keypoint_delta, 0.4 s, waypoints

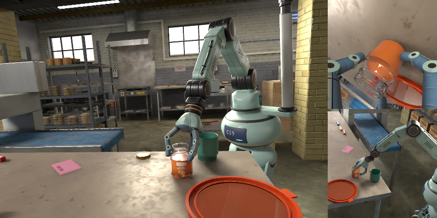R 45 272 668, -31 84 -45, 95 27 -16, 77, tips 0 -46 146, 40 23 147, -40 23 146. Camera 334, -1 16 99, 100 6 0

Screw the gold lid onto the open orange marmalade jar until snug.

R500500500496499501505501499t500494500i505503500m495503500
